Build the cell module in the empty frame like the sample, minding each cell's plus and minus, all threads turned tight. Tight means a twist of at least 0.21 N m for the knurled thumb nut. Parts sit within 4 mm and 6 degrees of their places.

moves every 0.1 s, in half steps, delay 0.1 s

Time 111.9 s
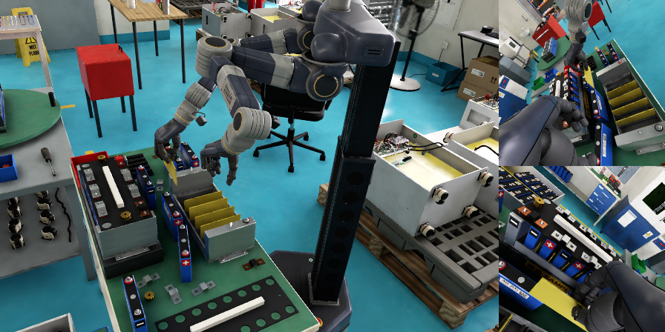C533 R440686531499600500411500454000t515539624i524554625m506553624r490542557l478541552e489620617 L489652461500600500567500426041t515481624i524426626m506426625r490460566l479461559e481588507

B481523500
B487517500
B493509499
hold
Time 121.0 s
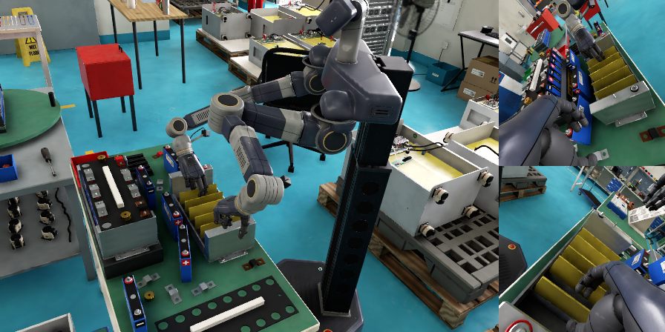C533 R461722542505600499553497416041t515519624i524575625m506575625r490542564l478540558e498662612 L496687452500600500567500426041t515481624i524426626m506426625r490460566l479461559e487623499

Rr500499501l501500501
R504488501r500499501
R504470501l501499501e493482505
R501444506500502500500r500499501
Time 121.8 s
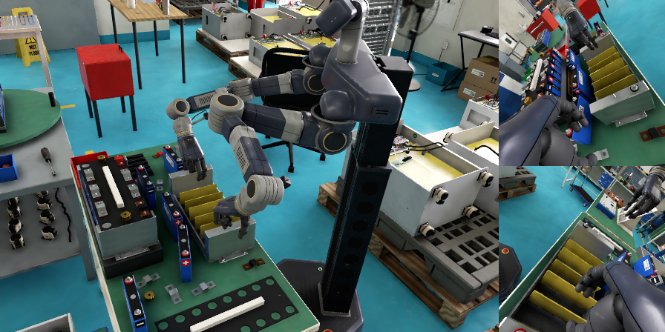C533 R459702548504600499537497407042t515518624i524575625m506575625r490540566l479539560e498655626 L496687452500600500567500426041t515481624i524426626m506426625r490460566l479461559e487623498

R483474581498566502500e544502601
R483494579498568502500
R483504577500568500500
R481506577502568500500
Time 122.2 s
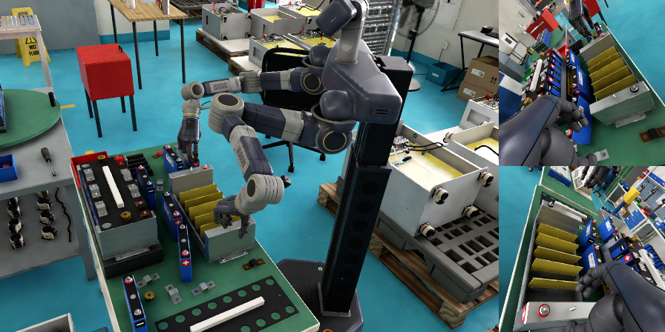C533 R455699563502600497492497400042t515518624i524575625m506575625r490540566l479539560e506656642 L496687453500600500567500426041t515481624i524426626m506426625r490460566l479461559e487623499

R481506577502568502500e553498561
R483506577502568502500e550490555
R483506579502568502500e546490546
R482510575502566502500e540494535
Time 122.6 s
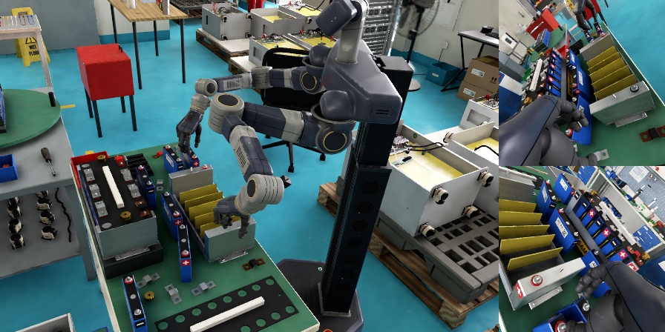C533 R450701583499600498438498422042t515518624i524575625m506575625r490540566l479539560e521655659 L496687452500600500567500426041t515481624i524426626m506426625r490460566l479461559e487623499

R481514571502564500500e531498524
R487520558500552500500e523502516
R491526536500534500500
R498522519502518500500
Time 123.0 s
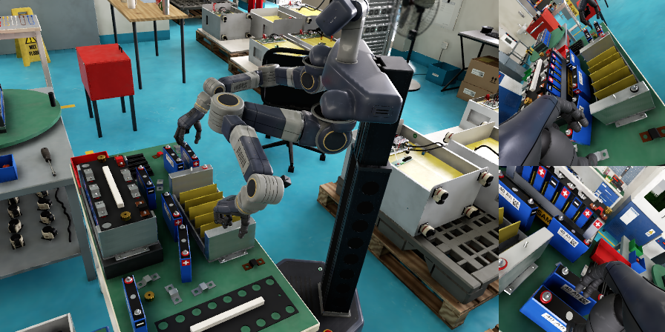C533 R447705595499600499414498449042t515518624i524575625m506575625r490540566l479539560e526655663 L496687453500600500567500426041t515481624i524426626m506426625r490460566l479461559e487623499

R499510506
hold
R504498499500500500500
R504498499
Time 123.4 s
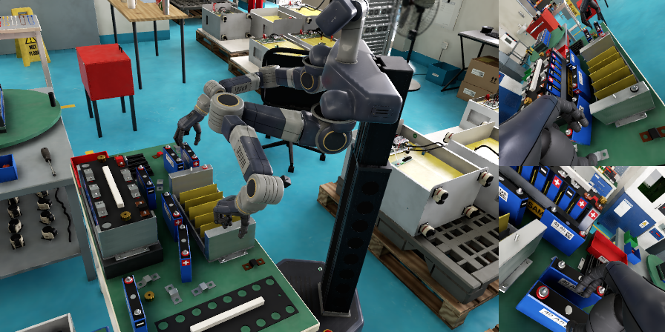C533 R446707596499600500411499454042t515518624i524575625m506575625r490540566l479539560e527657663 L496687452500600500567500426041t515481624i524426626m506426625r490460566l479461559e487623499

hold
hold
hold
R502500500
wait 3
R502522498
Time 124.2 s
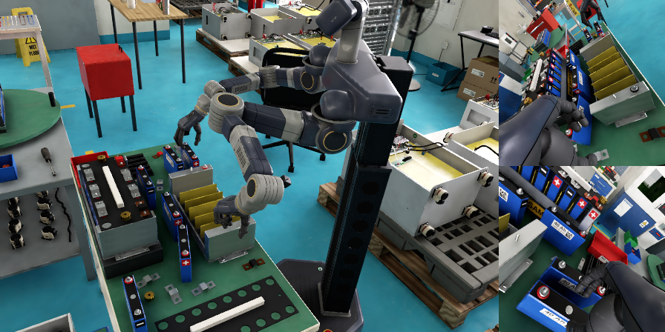C533 R446707596499600499411499453042t515518624i524575625m506575625r490540566l479539560e527657663 L496687453500600500567500426041t515481624i524426626m506426625r490460566l479461559e487623499

R502542498
R502544500500502502500
R502536502
R504520499
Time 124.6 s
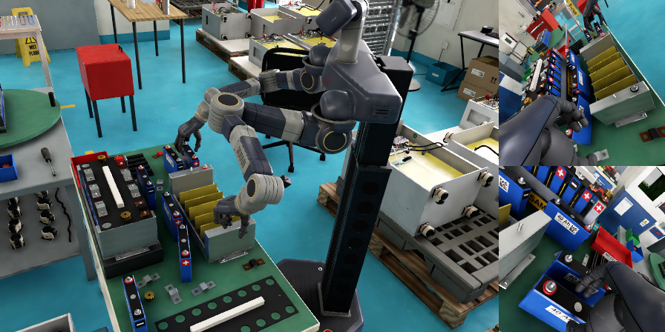C533 R446715596498600500411498454042t515518624i524575625m506575625r490540566l479539560e528661662 L496687453500600500567500426041t515481624i524426626m506426625r490460566l479461559e487623499

hold
hold
Rt500504500i500495500m500496500
Rt500505500m500495500
Ri500495500m500495500
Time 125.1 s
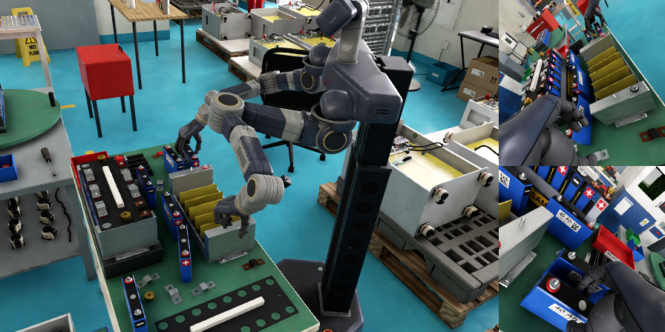C533 R446717596498600500411498454038t515520624i524573626m506574625r490540566l479539560e529663661 L496687452500600500567500426041t515481624i524426626m506426625r490460566l479461559e487623499

Rt500504500i500494500m500495500
Rt500504500i500495500m500495500
Ri500494500m500495500
Rt500501500i500499500m500495500
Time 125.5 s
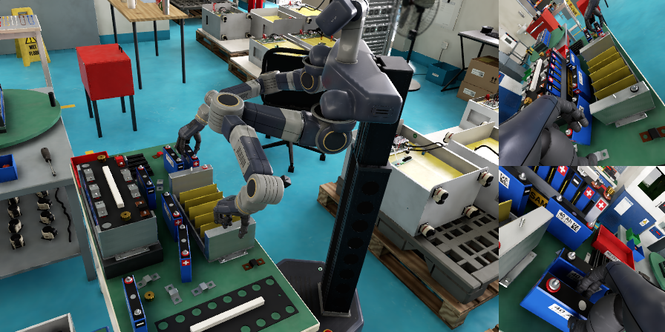C533 R446717596498600500411498454027t515524624i524567626m506567626r490540566l479539560e529663661 L496687452500600500567500426041t515481624i524426626m506426625r490460566l479461559e487623499

Rt501511497i499493498m500495498r500500499l500500499
R502500502t502524493i498488496m499490496r500500497l500500497
Rt504534487i497483494m499485493l501500497
R502496500r500500497
R502478500i497482494m500484493r500500497l501501497
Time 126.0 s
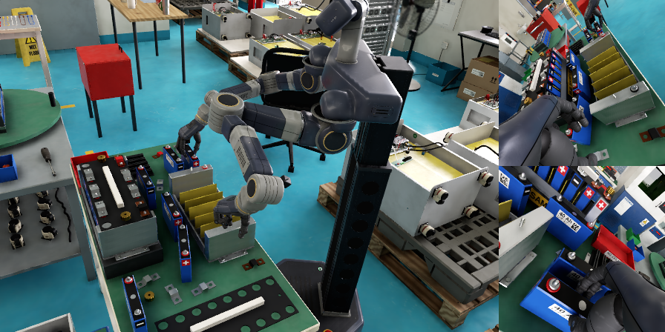C533 R446717596498600500411498454024t515527624i523566625m506566625r490540563l479539557e529663661 L496687452500600500567500426041t515481624i524426626m506426625r490460566l479461559e487623499

R502458500e491474508
R500440500t503532487r500500497 L504498499
R502434500r500500497l500500498
R504454497
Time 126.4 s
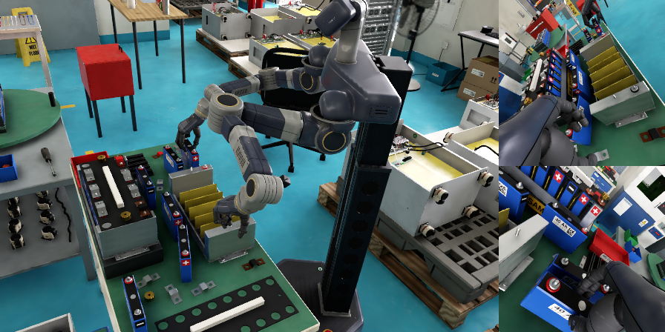C533 R446707596498600500411498454024t515527624i523566625m507566625r491540559l479540554e527657663 L496687453500600500567500426041t515481624i524426626m506426625r490460566l479461559e487623498

R504480497r500501498l500500498
hold
hold
R502466500r499501499l500501499
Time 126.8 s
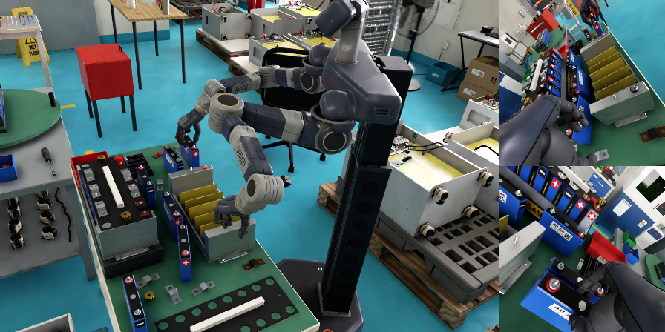C533 R446706596498600500411498454024t515527624i523566625m507566625r491541558l479540552e527657663 L496687453500600500567500426041t515481624i524426626m506426625r490460566l479461559e487623498

R504436499
R504402497500498500500e485450505
R506386489500490500500r500501499l500501499e480440504
R511404461500464500500e472456491
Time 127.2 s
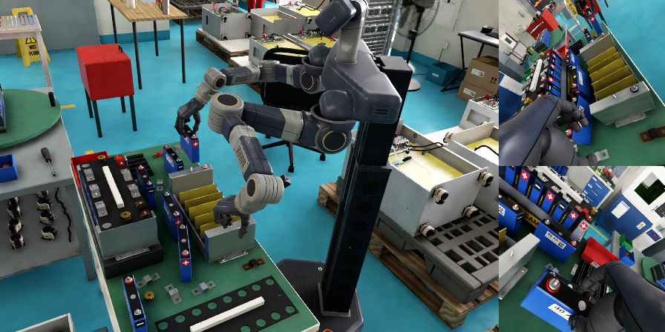C533 R446687595498600499413498452024t515527624i523566626m507566625r490542557l478541551e525647664 L496687453500600500567500426041t515481624i524426626m506426625r490460566l479461559e487623498

R519440433500440500500e463482477
R521468422500428500500e457498466
R521484420500426500500e453510456
R521492420498426500500e449512447
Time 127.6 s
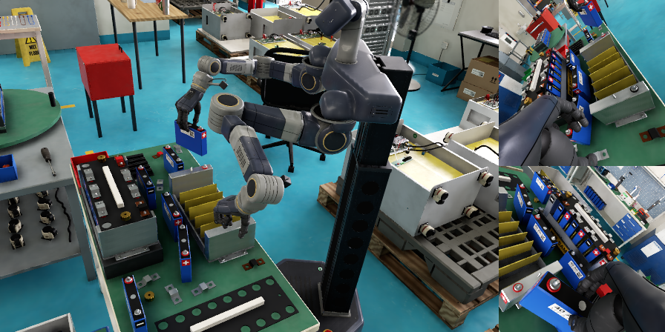C533 R450680579499600499448499415024t515527624i523566626m507566625r490542556l478542551e516646657 L496687452500600500567500426041t515481624i524426626m506426625r490460566l479461559e487623498

R523494422498424500500e445504439
R523492422500424500500e443500430
R521490422500426502500e441494418
R521492420498426502500e445492409
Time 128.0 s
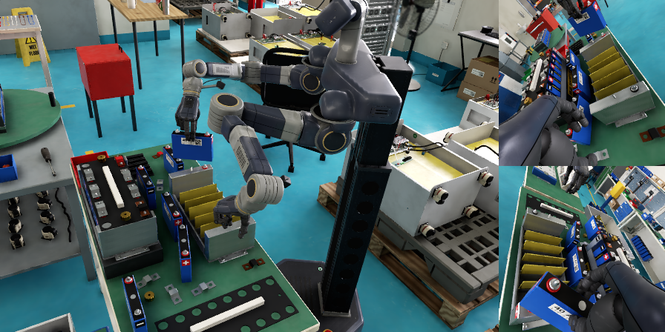C533 R455680562500600498503498400024t515527624i523566626m507566625r490542556l478542551e503647642 L496687452500600500567500426041t515481624i524426626m506426625r490460566l479461559e487623498

R522502424498428500500e450490402
R521530439500442500500e465504413
R514556458500460500500e481516436
R509560482500478500500e495524464
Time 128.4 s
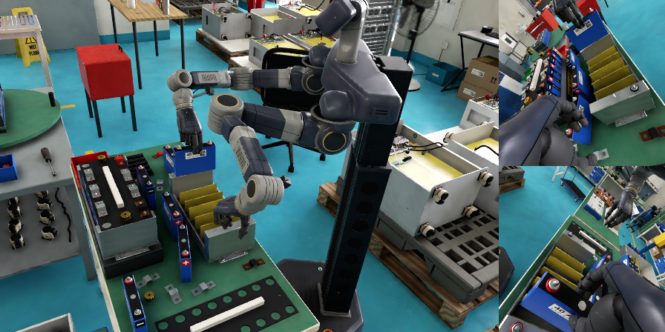C533 R458685548501600498543498410024t515527624i523566626m507566625r490542556l478542551e497647627 L496687452500600500567500426041t515481624i524426626m506426625r490460566l479461559e487623498

R504544499e504524487
R503520504e504512497
Re500498498
hold
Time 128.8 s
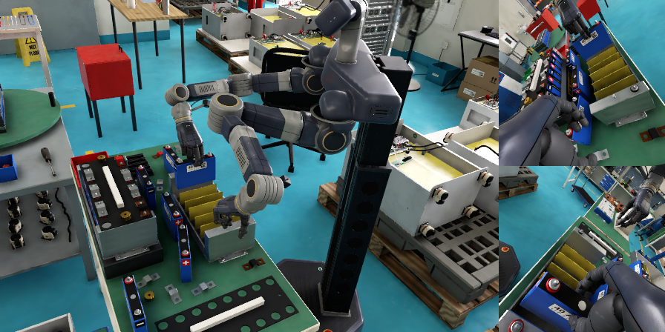C533 R458695547501600498549497413024t515527624i523566626m507566625r490542556l478542551e496651622 L496687452500600500567500426041t515481624i524426626m506426625r490460566l479461559e487623498

hold
hold
hold
R505492503
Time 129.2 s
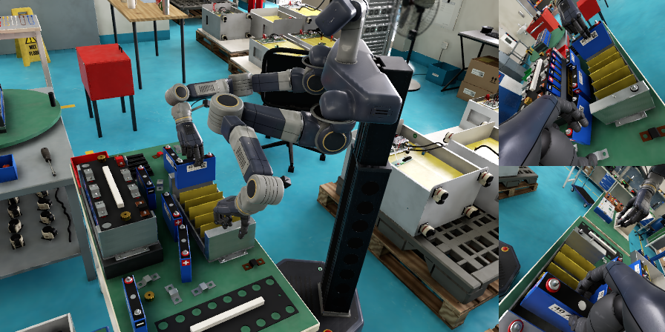C533 R458694547501600498549497413024t515527624i523566626m507566625r490542556l478542551e496651622 L496687452500600500567500426041t515481624i524426626m506426625r490460566l479461559e487623498

R505492505
hold
hold
hold
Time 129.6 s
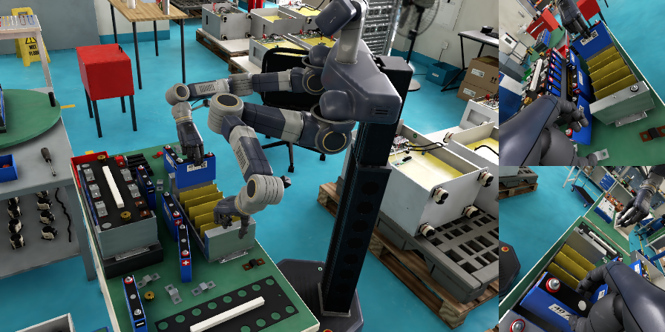C533 R459694547501600498548497413024t515527624i523566626m507566625r490542556l478542551e496651623 L496687452500600500567500426041t515481624i524426626m506426625r490460566l479461559e487623498

R504516499
R506540499500500502500
R506550499
R504548501e505520495
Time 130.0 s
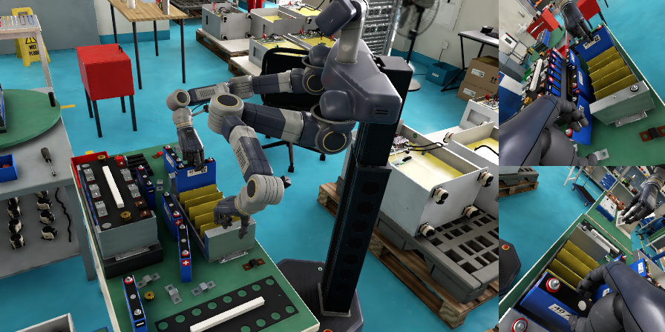C533 R459703547501600498549498413024t515527624i523566626m507566625r490542556l478542551e498656622 L496687452500600500567500426041t515481624i524426626m506426625r490460566l479461559e487623498

R502542502e505516495
R502532502e505514495
R504528501t503532487i499483494m498483492r500501500e503512493
R504524501e505512495
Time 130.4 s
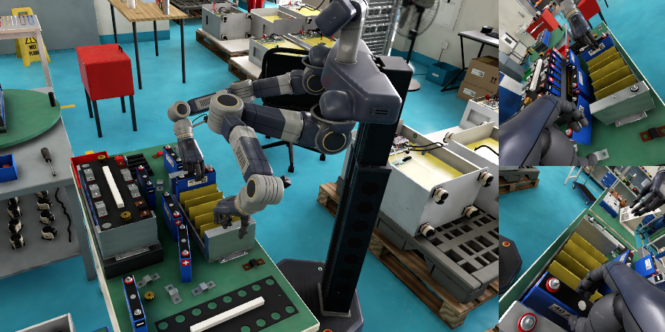C533 R459712547501600498548498413024t515527624i523566626m507566625r490542556l478542551e499659621 L496687452500600500567500426041t515481624i524426626m506426625r490460566l479461559e487623498

R502512502e503506495
Re499498496
hold
hold
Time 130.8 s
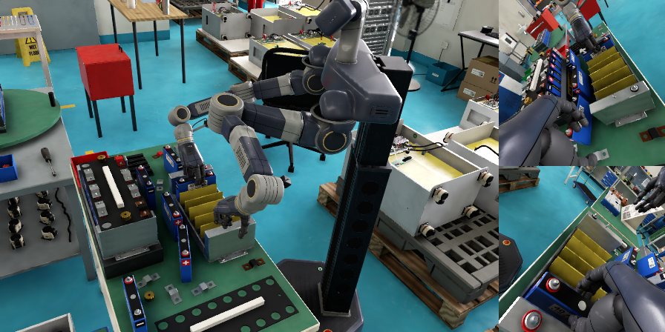C533 R459715547501600498548498413024t515527624i524566626m505566625r490543556l478542551e499660621 L496687452500600500567500426041t515481624i524426626m506426625r490460566l479461559e487623498

R502498502t501517495i499491498m500492497
Rt501500500i500499500m500499500
Rt500499500i500502500m500501500
R502498502500502500500t500497500i500503500m500503500
Rt500497500i500504500m500504500
Rt500494500i500505500m500505500r500499502l500499501
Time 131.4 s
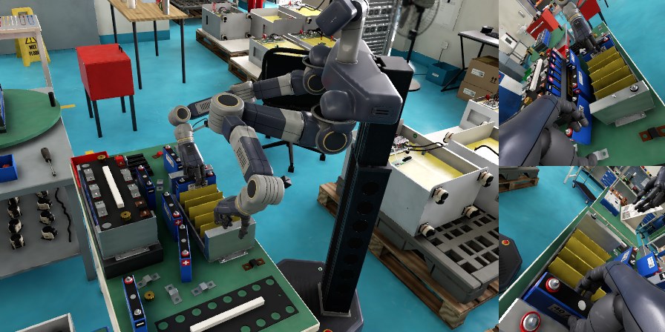C533 R459714547500600498548498412028t515525624i525569626m506569626r490543556l478542551e499660621 L496687452500600500567500426041t515481624i524426626m506426625r490460566l479461559e487623498

Ri499503500m500503500r500500504l501497503
Rr500499504l501498505
Rm501500500r500497504
Rt500494501r500498504
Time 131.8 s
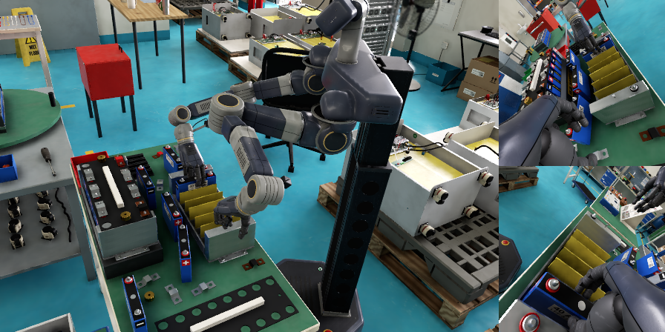C533 R459714546500600498548498412033t515524624i524572626m506572626r490541561l479539555e499660621 L496687452500600500567500426041t515481624i524426626m506426625r490460566l479461559e487623498

R501490506r500499505l500501503
R501470506t500493501l500500503
R496448513500508500500
R490430522500520500500e501472535
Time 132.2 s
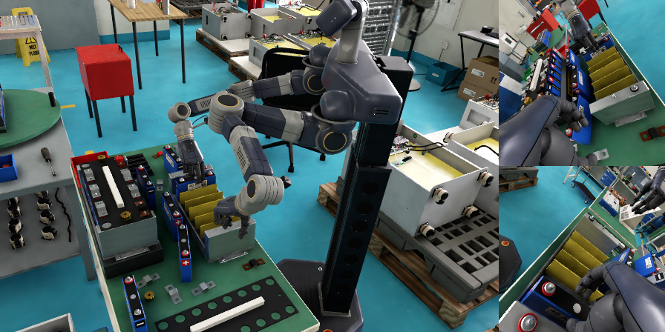C533 R458708548500600498545498411038t515519625i524572626m507572626r490540565l479539558e499658623 L496687452500600500567500426041t515481624i524426626m506426625r490460566l479461559e487623498

R479440539500538500500t500502500l500500501e508474551
R468470555500556500500t500504500
R460492565500566500500
R458500567500568500500
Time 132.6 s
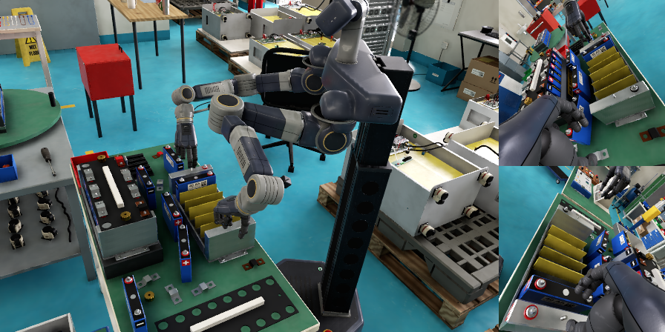C533 R452700557499600498514498401037t515520625i524572626m507572626r490540566l478539559e501655633 L496687452500600500567500426041t515481624i524426626m506426625r490460566l479461559e487623498

R458502567500570500500e534502557
R458502565500570500500e532496551
R458502565500568500500e529494541
R460502565500568500500e523490534
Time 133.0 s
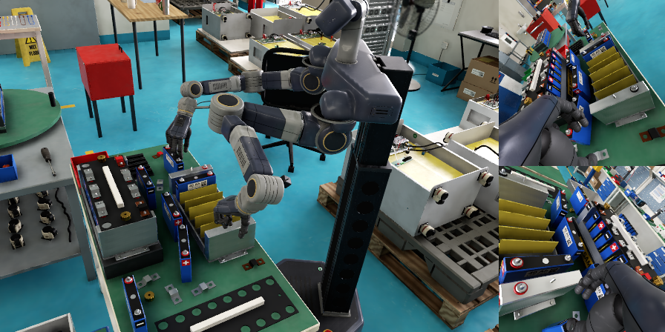C533 R441701573499600499456498410035t515522625i524572626m507572626r490540566l478539559e510656648 L496687452500600500567500426041t515481624i524426626m506426625r490460566l479461559e487623498

R459504563500568500500e518488527
R461508561500566500500
R469516549500552500500
R481526530500534500500
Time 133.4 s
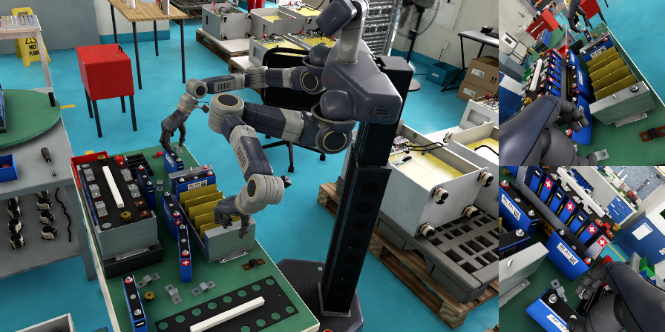C533 R433703585499600499422498437035t515522625i524572626m507572626r490540566l478539559e513654652 L496687452500600500567500426041t515481624i524426626m506426625r490460566l479461559e487623498

R493526514500518500500
R499512504
hold
hold
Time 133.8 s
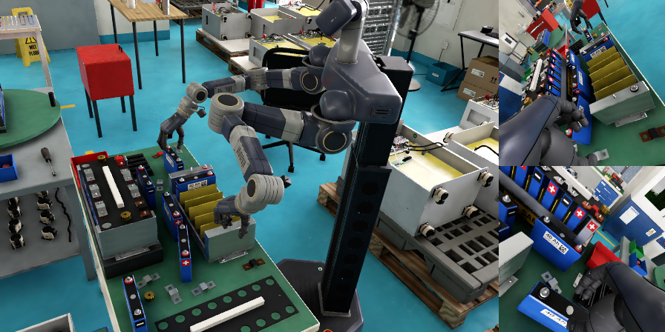C533 R431707588499600499415499447035t515522625i524572626m507572626r490540566l478539559e514656652 L496687452500600500567500426041t515481624i524426626m506426625r490460566l479461559e487623498

hold
hold
hold
R502500500
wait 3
R502520500t500497500i500503500m500503500
R502542500e500518492
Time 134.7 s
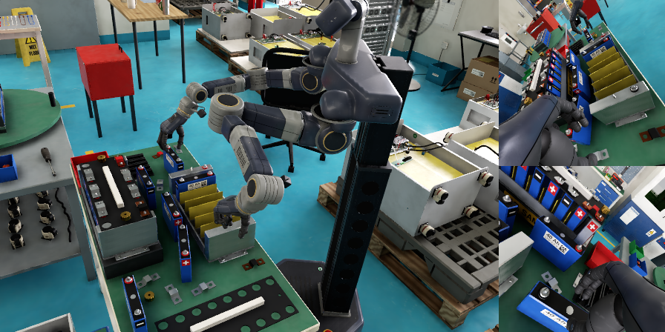C533 R431707588499600499415498447035t515522625i524572626m507572626r490540566l478539559e514656652 L496687452500600500567500426041t515481624i524426626m506426625r490460566l479461559e487623498

R502546500e500518492
R500536502
R502520502
hold
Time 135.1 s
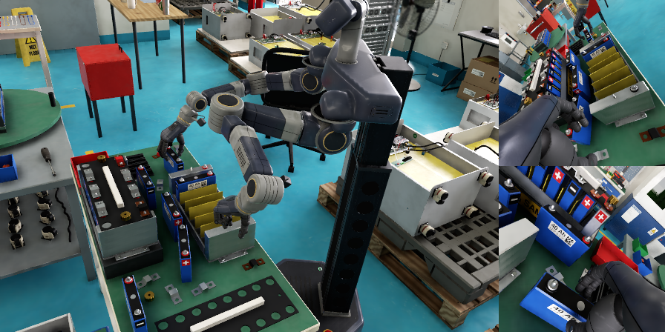C533 R431717588499600499415499447041t515519625i524575626m507575626r490540566l478539559e515660651 L496687452500600500567500426041t515481624i524426626m506426625r490460566l479461559e487623498

hold
hold
Rt500507500i500493500m500494500
hold
Rt500507500i500493500m500494500
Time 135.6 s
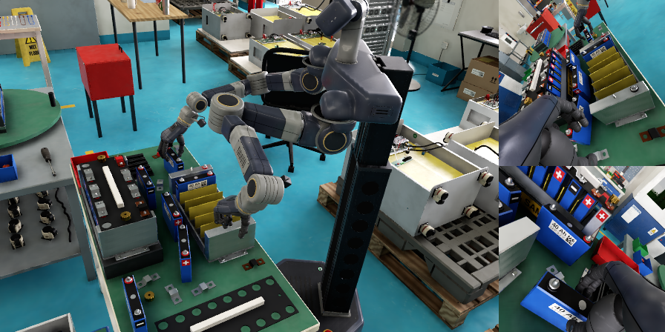C533 R431717588499600499415499447035t515522625i524572626m507572626r490540566l478539559e515660651 L496687452500600500567500426041t515481624i524426626m506426625r490460566l479461559e487623498

Rt500506500i500493500m500494500
Rt500501500i500493500m500494500
Rt500502499i500497499m500499499
Rt501515496i499492497m499494497r500500499l501500499
Rt503529490i498487495m499489495r500500497l501500497
